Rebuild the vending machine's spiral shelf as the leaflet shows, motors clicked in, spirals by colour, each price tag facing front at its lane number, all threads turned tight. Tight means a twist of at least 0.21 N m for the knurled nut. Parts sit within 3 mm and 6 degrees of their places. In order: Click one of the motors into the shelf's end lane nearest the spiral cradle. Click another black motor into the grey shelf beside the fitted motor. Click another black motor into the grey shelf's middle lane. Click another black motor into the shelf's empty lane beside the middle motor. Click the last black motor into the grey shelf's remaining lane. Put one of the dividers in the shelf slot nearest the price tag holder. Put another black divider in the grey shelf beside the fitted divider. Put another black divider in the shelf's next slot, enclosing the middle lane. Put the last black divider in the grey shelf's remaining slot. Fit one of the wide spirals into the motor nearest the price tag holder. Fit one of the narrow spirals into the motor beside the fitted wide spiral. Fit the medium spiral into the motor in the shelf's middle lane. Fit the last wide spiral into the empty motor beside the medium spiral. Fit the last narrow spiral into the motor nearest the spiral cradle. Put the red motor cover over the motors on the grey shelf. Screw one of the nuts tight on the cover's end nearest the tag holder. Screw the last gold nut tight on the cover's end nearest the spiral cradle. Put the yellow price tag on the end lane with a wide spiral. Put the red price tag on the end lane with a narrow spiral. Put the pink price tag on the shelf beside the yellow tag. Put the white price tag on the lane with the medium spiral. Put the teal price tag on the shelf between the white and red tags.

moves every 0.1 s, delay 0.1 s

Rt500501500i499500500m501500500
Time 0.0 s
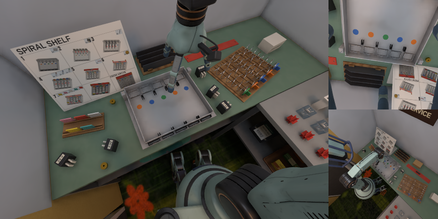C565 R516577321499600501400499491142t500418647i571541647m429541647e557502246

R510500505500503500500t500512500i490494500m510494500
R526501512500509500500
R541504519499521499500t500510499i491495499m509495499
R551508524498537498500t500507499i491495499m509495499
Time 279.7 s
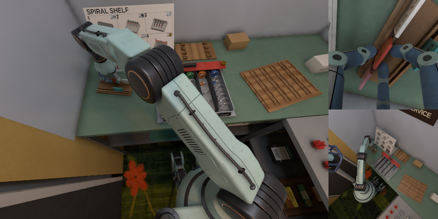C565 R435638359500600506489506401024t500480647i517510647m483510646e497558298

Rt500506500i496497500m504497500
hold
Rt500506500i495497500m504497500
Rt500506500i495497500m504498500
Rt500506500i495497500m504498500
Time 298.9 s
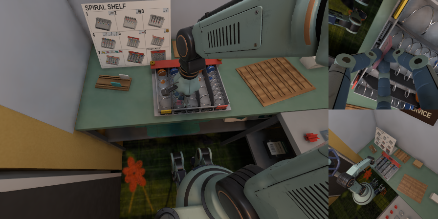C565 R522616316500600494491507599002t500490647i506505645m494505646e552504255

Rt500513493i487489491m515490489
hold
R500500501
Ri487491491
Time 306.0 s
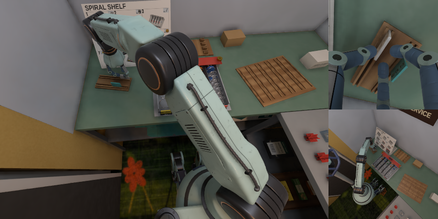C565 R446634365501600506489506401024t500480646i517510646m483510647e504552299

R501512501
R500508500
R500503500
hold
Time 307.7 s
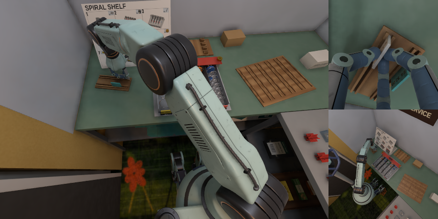C565 R447638365501600506489506401004t500487647i507505647m493505646e504553300

hold
hold
R500489500m514491490
R501477500i486491490
R504464498500502500500
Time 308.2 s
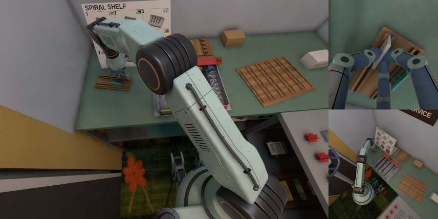C565 R447634365501600506489506401001t500488647i506504646m494504646e504551300

R510458494500507500500
R526462486500520500500t500514493
R541473478500534500500i485491490
R548484475500543500500
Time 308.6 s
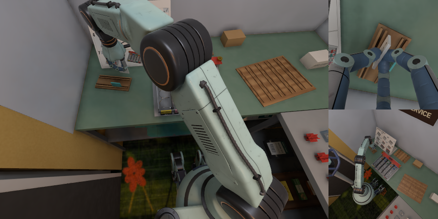C565 R455619361502600506468507406001t500488647i506504646m494504645e513535293

R548493475499546499500t500513493
R547498475499548499500
R547499475499548499500
R547500475499548499500
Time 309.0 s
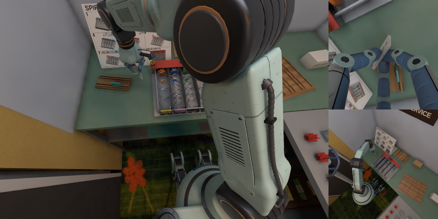C565 R473616352504600504420506440001t500489647i506504646m494504645e523524287

R547500475499548499500
R548500475500549499500
R547500475500548499500
R547500475499548499500
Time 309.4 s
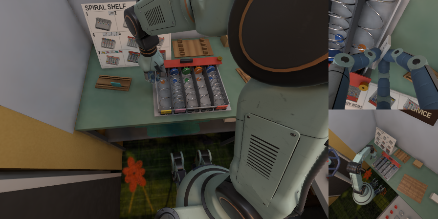C565 R494616341506600500401506509001t500489647i506504646m494504645e536514278

R548500475499548499500
R548500475499548499500
R548501475500548500500
R549503474500547499500
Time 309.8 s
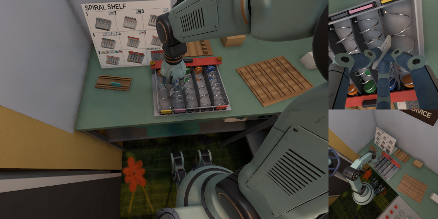C565 R514616330504600496431506572001t500489647i506504646m494504645e546508267

R548507474499544499500
R541519478499531499500
R530530484499517499500
R515531492500507499500
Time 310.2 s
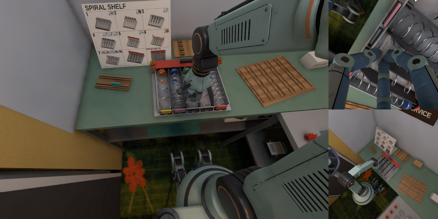C565 R536622319500600494488506599001t500489647i506504646m494504645e552505259

R505525498
R500514499500500500500
R500505500500500500500
hold
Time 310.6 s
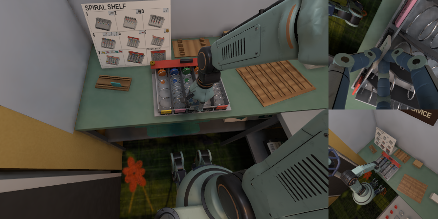C565 R538631317500600493492507599001t500489647i506504646m494504645e552506262

hold
R499504501
R498509501499500499500
R498511501
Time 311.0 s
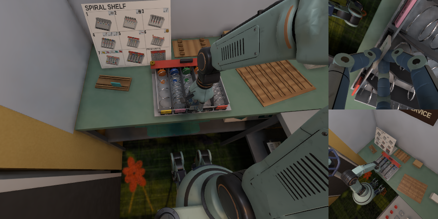C565 R538631318501600494491506599001t500489647i506504646m494504645e551506263

R499510501
R500509500
R500508499
R500506499
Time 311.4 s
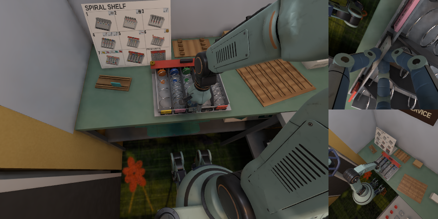C565 R538636318501600493492507599001t500489647i506504646m494504645e550508268

R500502500
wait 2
R500500500t500510495i489493493m511493493
Rt500503499i496497498m504498498
Rt500499500i501500500m499500500
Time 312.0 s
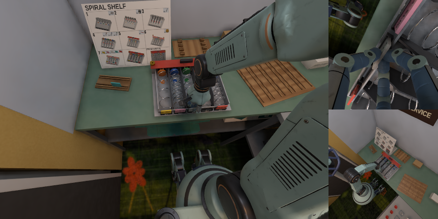C565 R538637318501600493492507599001t500488647i506504646m494504646e550508269

Rt500497500i503501500m497501500
Rt500496499i504502499m496502499
hold
Ri503502500m497502500
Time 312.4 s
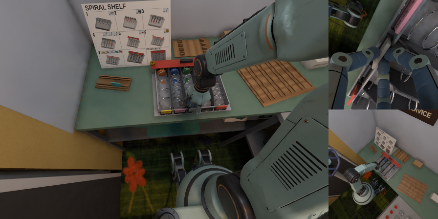C565 R538637318501600493492507599009t500484647i509506646m491506645e550508269

Rt500501500i503502501m497501501
hold
Ri502500500m498500501
Ri502500500
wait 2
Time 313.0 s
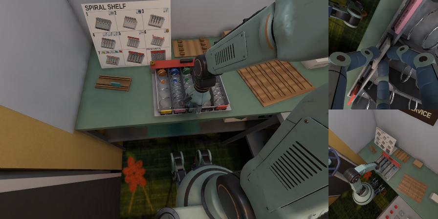C565 R538637318501600493492507599014t500485646i513508646m488507646e550508269

R500490500
R499479500
R496468501500499500500
R489462504500496500500t500495500i504502500m495503500
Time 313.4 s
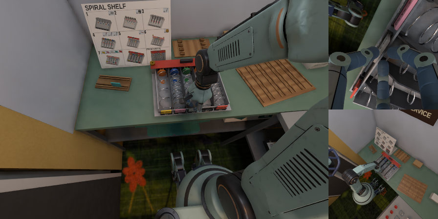C565 R537629318501600493491507599014t500485646i513508646m487507646e551506262

R470469510499483500500
R451481517499469500500
R441492520499457501500
R440498519500450501500
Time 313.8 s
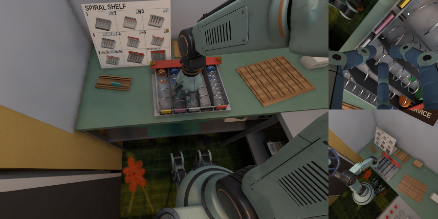C565 R519619324505600493451508587024t500480646i517510646m483510646e548507264

R441501518500448501500
R441501519500446501500
R441501519500447502500
R442501518500447502500
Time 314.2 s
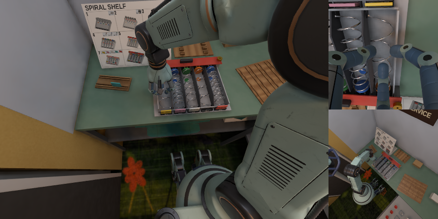C565 R497619331508600498407508535024t500480646i517510646m483510646e539511273

R441501519500446501500
R442501519500447501500
R442501519499447501500
R441501519499447502500
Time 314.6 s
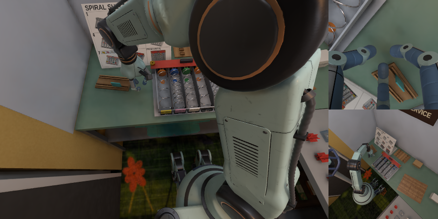C565 R471619339507600503410507457024t500480646i517510646m482510646e525519281

R442502519500447502500
R443504519500449501500
R444510518500457501500
R450517517500467502500
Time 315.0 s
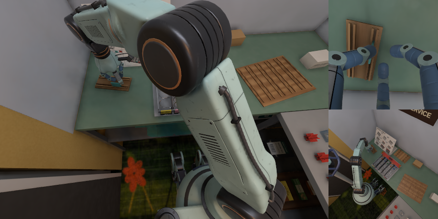C565 R446620346503600505465506407024t500480646i517510646m482510646e509533288

R467522512501481501500
R485523506501493501500
R496515502
R500506501500500501500
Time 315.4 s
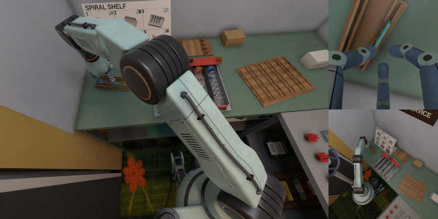C565 R433629350501600506489506401024t500480646i517510646m482510646e498548292

hold
hold
R506505503
R511510506
